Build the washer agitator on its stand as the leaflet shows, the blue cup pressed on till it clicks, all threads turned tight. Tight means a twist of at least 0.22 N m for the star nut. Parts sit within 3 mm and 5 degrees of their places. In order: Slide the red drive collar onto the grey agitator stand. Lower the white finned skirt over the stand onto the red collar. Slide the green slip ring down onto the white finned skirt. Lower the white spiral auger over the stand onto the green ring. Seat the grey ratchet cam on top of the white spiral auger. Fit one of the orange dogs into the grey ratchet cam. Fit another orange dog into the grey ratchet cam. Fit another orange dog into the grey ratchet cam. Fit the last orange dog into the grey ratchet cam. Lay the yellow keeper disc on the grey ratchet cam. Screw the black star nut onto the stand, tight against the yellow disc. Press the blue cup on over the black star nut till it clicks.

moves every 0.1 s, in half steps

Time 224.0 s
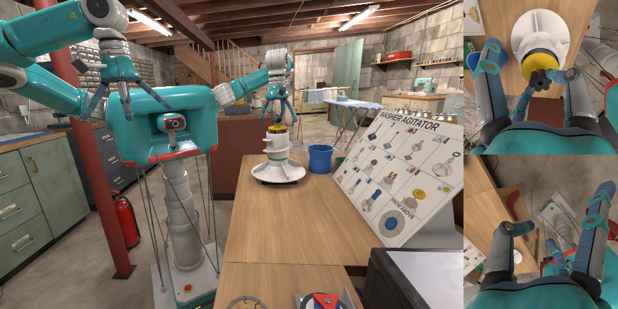C518 R438511378500600500462500593031t500478624i592500613m500522623r405500610e368476380 L543532457499600500430500428025t500518622i576500621m500480622r424500622e562482526

hold
hold
hold
L498500499
hold
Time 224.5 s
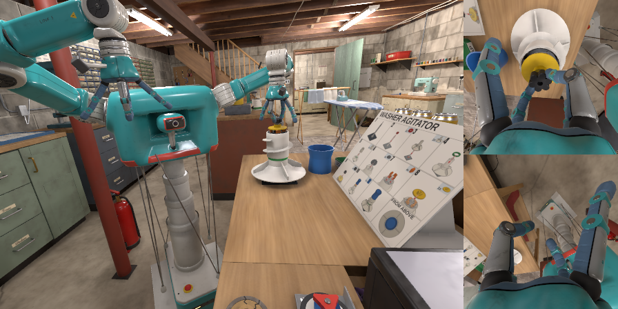C518 R438511378500600500462500593031t500478624i592500613m500522623r405500610e368476380 L543533457499600500430500428025t500517622i576500621m500480623r424500622e562482526

L498500499
L498500499
hold
hold
L498502499
hold
L499502502
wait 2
L499500502
L499498502
hold
L499496502
L500494500
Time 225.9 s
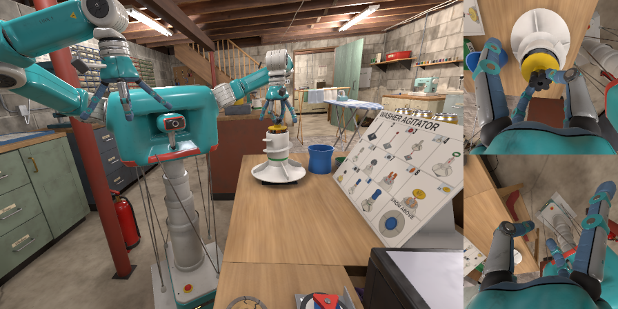C518 R438511378500600500462500593031t500478624i592500613m500522623r405500610e368476380 L543533457499600500430500429025t500518622i576500621m500480623r424500622e562482527

L501496498
L499498497
L500500500
L499502502
hold
L499504502
hold
L500500500
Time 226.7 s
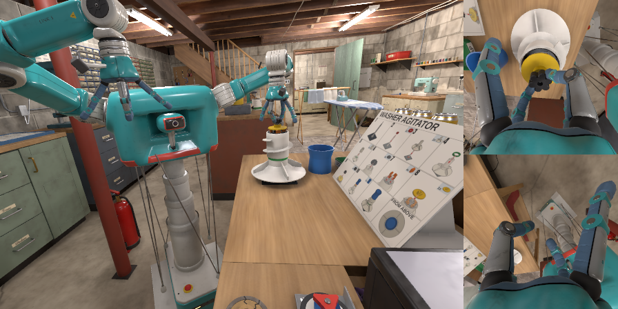C518 R438511378500600500462500593031t500478624i592500613m500522623r405500610e368476380 L543533457500600500430500428024t500517622i576500621m500480623r424500622e562482527

L498498499
L496498500
hold
L497496501
L497494503
L497498503
hold
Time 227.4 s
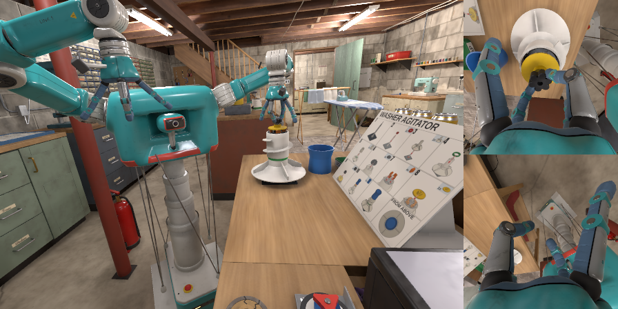C518 R438511378500600500462500593031t500478624i592500613m500522623r405500610e368476380 L543533457500600500430500428024t500517622i576500621m500480623r424500622e562482527

L497500501
L499502502
hold
L497502503
L497500503
L500498504
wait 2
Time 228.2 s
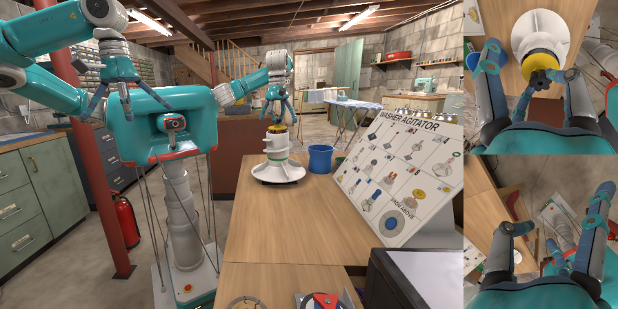C518 R438511378500600500462500593031t500478624i592500613m500522623r405500610e368476380 L543533457499600500430500429024t500518622i576500621m500480623r424500622e562482527

L501502503
hold
L499502504
L500502504
L503500503
L501498503
L501500503
hold
L501502503
hold
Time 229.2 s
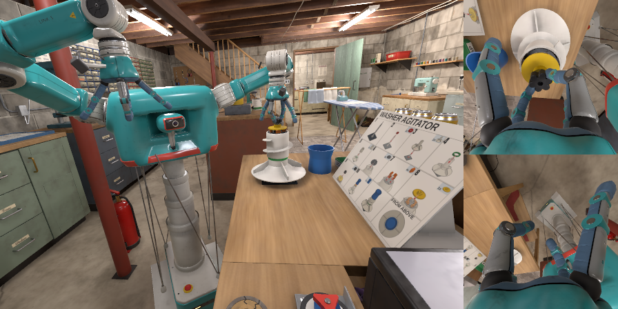C518 R438511378500600500462500593031t500478624i592500613m500522623r405500610e368476380 L543533457499600500430500429024t500518622i576500621m500480623r424500622e562482527

L502502501
L502498501
hold
L502500501
L501502503
L499502502
hold
L503502499
L501500496
L501498498
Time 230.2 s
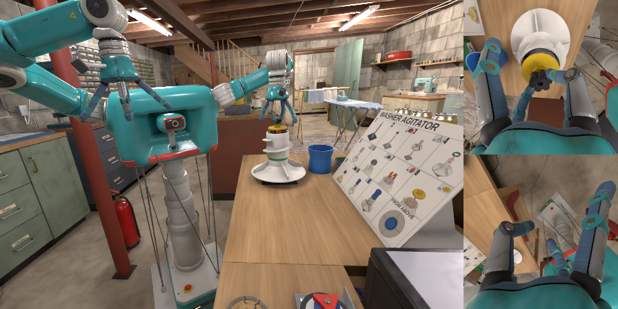C518 R438511378500600500462500593031t500478624i592500613m500522623r405500610e368476380 L543533457499600500430500429024t500518622i576500621m500480623r424500622e562482526

L500496496
L501496496
L500498500
hold
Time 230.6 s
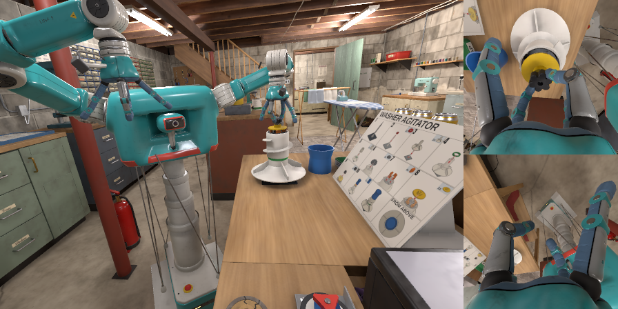C518 R438511378500600500462500593031t500478624i592500613m500522623r405500610e368476380 L543533457499600500430500428024t500518622i576500621m500480623r424500622e562482526

L500500500
hold
L501502498
L499500497
L497498497
L499498497
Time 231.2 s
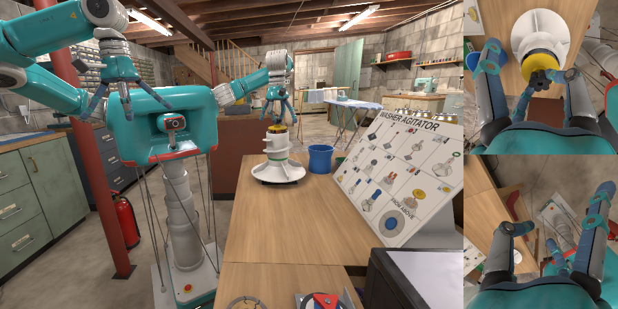C518 R438511378500600500462500593031t500478624i592500613m500522623r405500610e368476380 L543533457499600500430500428024t500517622i576500621m500480623r424500622e562482526

L500498500
hold
L500500500
L500502500
L498502499
L496500499
L494498498
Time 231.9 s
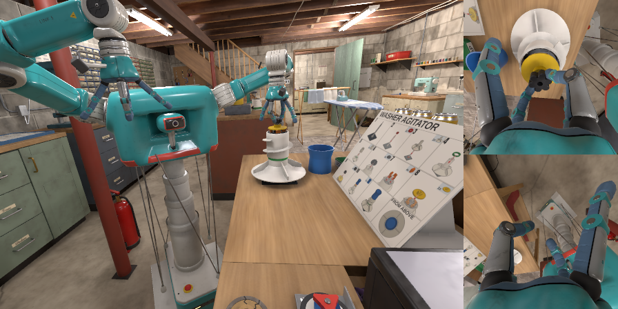C518 R438511378500600500462500593031t500478624i592500613m500522623r405500610e368476380 L543533457500600500430500428024t500517622i576500621m500480623r424500622e562482526

L499498502
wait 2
L499500502
L499502502
L497502501
L496500500
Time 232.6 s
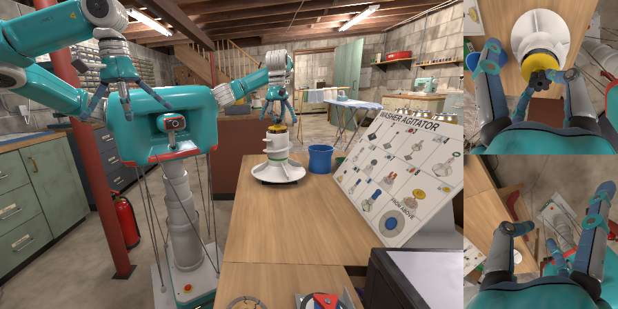C518 R438511378500600500462500593031t500478624i592500613m500522623r405500610e368476380 L543533457500600500430500428024t500517622i576500621m500479623r424500622e562482527

L495498502
L499498504
hold
hold
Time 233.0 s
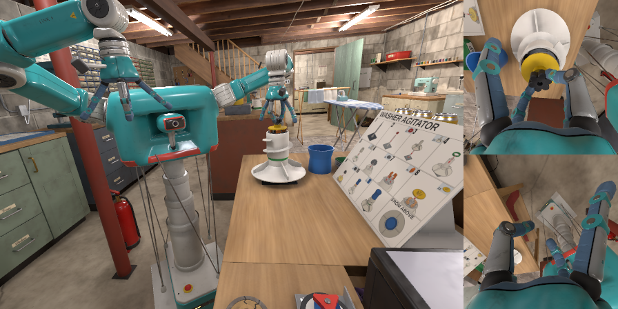C518 R438511377500600500462500593031t500478624i592500613m500522623r405500610e368476380 L543533457500600500430500429024t500517622i576500621m500480623r424500622e562483527

L499500504
L499502504
hold
L497500503
L495498507
L500498506
L500498504
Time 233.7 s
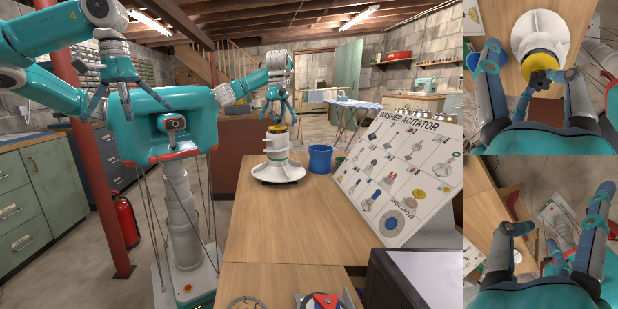C518 R438512377500600500462500593031t500478624i592500613m500522623r405500610e368476380 L543533457499600500430500429024t500517622i576500621m500480623r424500622e562483527

L500500504
hold
L499502504
hold
L500498506
hold
L500498504
L499500502
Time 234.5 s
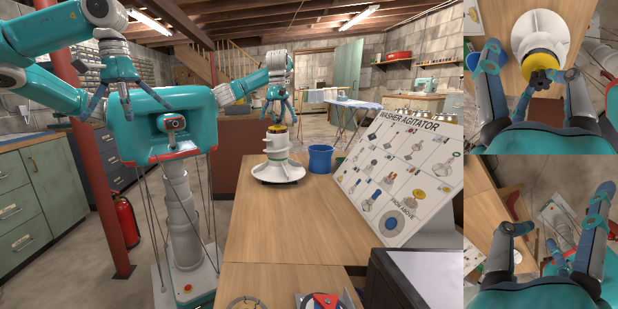C518 R438511377500600500462500593031t500478624i592500613m500522623r405500610e368476380 L543533457499600500430500429024t500518622i576500621m500480623r424500622e562483527

hold
L501502503
L499502504
L500500504
L502498505
L500498504
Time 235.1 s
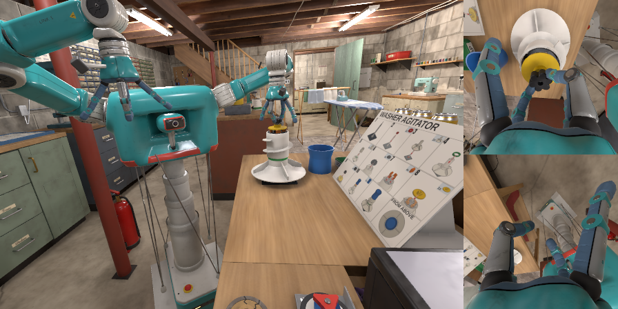C518 R438511378500600500462500593031t500478624i592500613m500522623r405500610e368476380 L543533457499600500430500429024t500518622i576500621m500480623r424500622e562483527

L501500503
hold
L499502502
hold
L503502503
L503500503
L503498503
L506496502
L504496501
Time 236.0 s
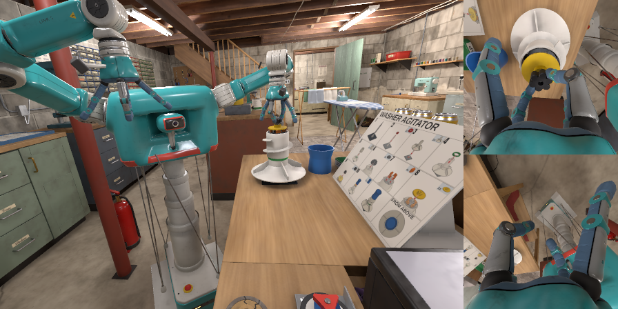C518 R438511378500600500462500593031t500478624i592500613m500522623r405500610e368476380 L543533457499600500430499429024t500518623i576500621m500481622r424500622e562483527

L502496501
L500498500
L500500500
L502502501
hold
L503502499
L503500497
L503498499
L502498501
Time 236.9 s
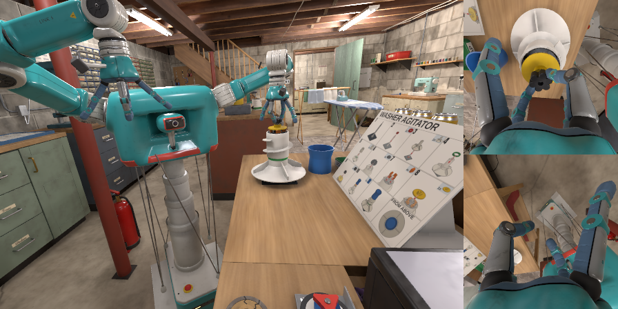C518 R438511378500600500462500593031t500478624i592500613m500522623r405500610e368476380 L543533457499600500430500429024t500518623i576500621m500481622r424500622e562483527

hold
L500500500
L500502500
hold
L503500499
L501498496
L501498498
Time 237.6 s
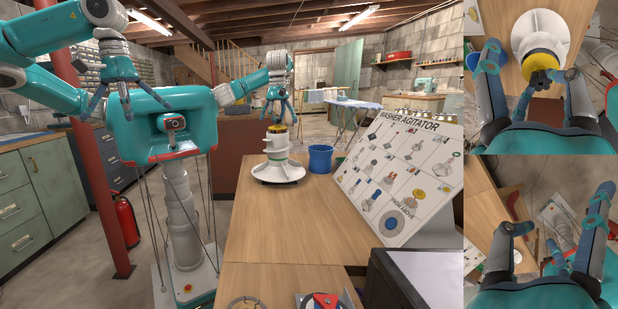C518 R438511378500600500462500593031t500478624i592500613m500522623r405500610e368476380 L543533457499600500430500429024t500518622i576500621m500480622r424500622e562483526

L500498500
L498500499
hold
L500502500
L498502499
L497498497
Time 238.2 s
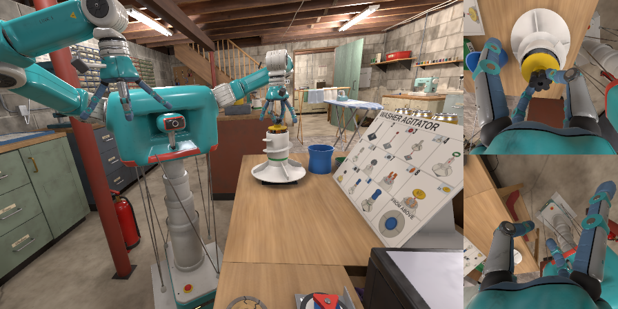C518 R438511378500600500462500593031t500478624i592500613m500522623r405500610e368476380 L543533457500600500430500428024t500518622i576500621m500480623r424500622e562483527

L499498497
L500500500
hold
L500502500
hold
L498500499
L496498499
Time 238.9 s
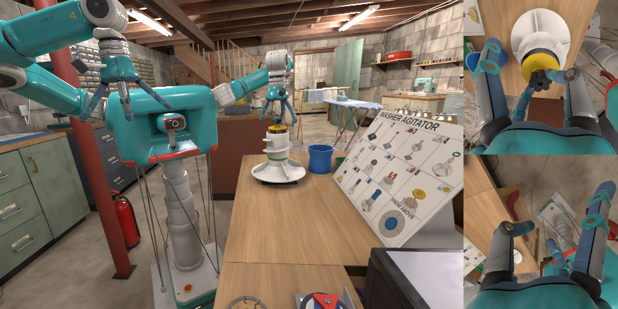C518 R438511378500600500462500593031t500478624i592500613m500522623r405500610e368476380 L543533457500600500430500428024t500517622i576500621m500480623r424500622e562483526

L498498499
L497500501
hold
L497502501
hold
L496500500
L496498500
L497498501
L499500502
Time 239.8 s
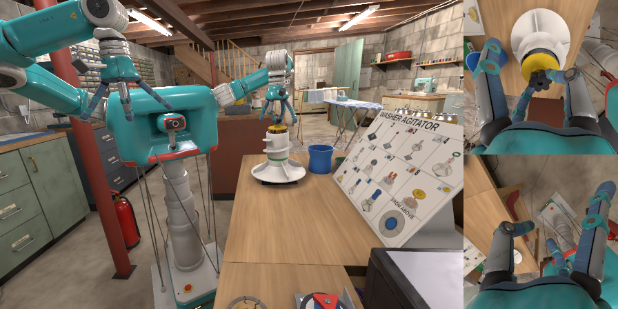C518 R438511378500600500462500593031t500478624i592500613m500522623r405500610e368476380 L543533457500600500430500428024t500517622i576500621m500480623r424500622e562483526

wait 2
L497502501
L495498502
hold
L492498503
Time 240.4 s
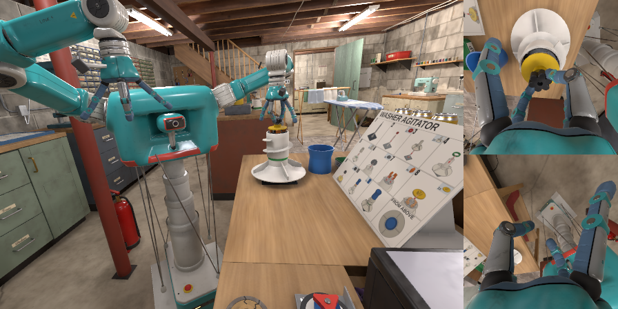C518 R438511377500600500462500593031t500478624i592500613m500522623r405500610e368476380 L543533457500600500430500428024t500517622i576500621m500480623r424500622e562483527

L494494504
L497496503
L499498504
L499500504
hold
L499502504
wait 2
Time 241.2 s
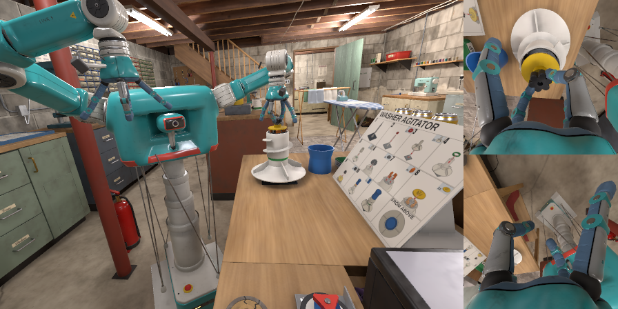C518 R438511378500600500462500593031t500478624i592500613m500522623r405500610e368476380 L543533457500600500430500429024t500517622i576500621m500480623r424500622e562483527

L499502502500508500500
L499500502500542500500
L499500504500576500500
L499500502500592500500
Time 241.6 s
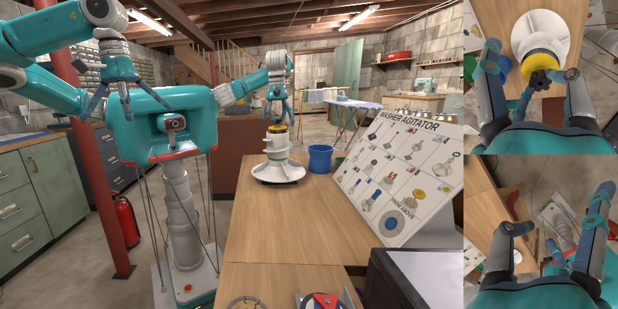C518 R438511378500600500462500593031t500478624i592500613m500522623r405500610e368476380 L543533457500600500413500451024t500517622i576500621m500480623r424500622e562483527

L499500502502594501500
L499500502502594501500
L499500502500594500500
L499500502500596500500
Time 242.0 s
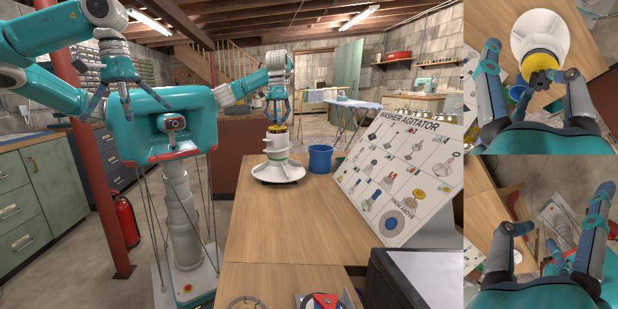C518 R438511378500600500462500593031t500478624i592500613m500522623r405500610e368476380 L543533457500600500402500518024t500517622i576500621m500480623r424500622e562483527

L500500500500596500500
L500500500500594500500t500483491m500528483
L500500500500594500500
L498500499500596500500
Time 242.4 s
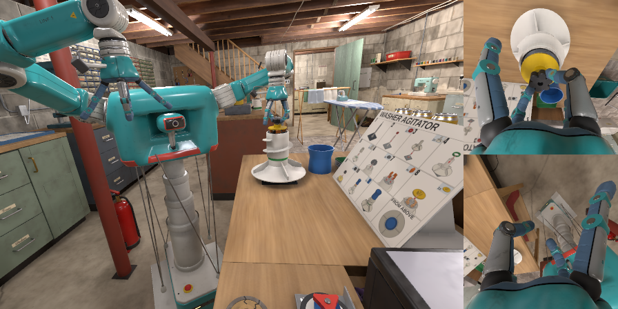C518 R438511378500600500462500593031t500478624i592500613m500522623r405500610e368476380 L543533458500600500436500577024t500518622i576500621m500480622r424500622e563484527

L498498499500596500500
L498500499500594500500
L498500499500594500500
L498498499500596500500
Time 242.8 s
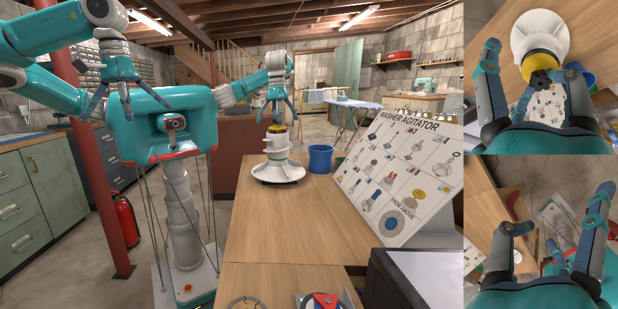C518 R438511378500600500462500593031t500478624i592500613m500522623r405500610e368476380 L543533458500600500500500600024t500518623i576500621m500480622r424500622e563484527

L498498499500596500500
L496500499500594500500
L496500499500594500500
L497500501500596500500
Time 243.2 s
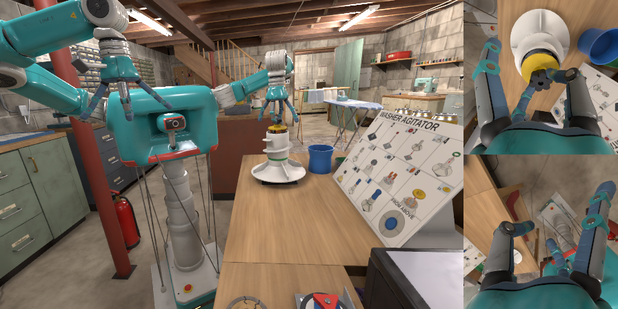C518 R438511378500600500462500593031t500478624i592500613m500522623r405500610e368476380 L543533457501600500563500577024t500518623i576500621m500481622r424500622e563485526

L497498501500596500500
L496500500500596500500
L496500500500596500500t500481490
L497498501501594503500
